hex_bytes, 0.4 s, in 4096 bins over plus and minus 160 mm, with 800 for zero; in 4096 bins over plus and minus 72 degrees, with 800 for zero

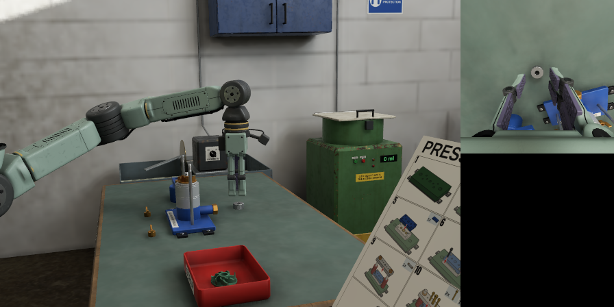R 11 309 1198, 0 100 0, -10 0 -100, 44. Base. Camera 370, -1 18 98, 100 3 0

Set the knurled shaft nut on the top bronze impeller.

7FF80394E800800800A18800800800
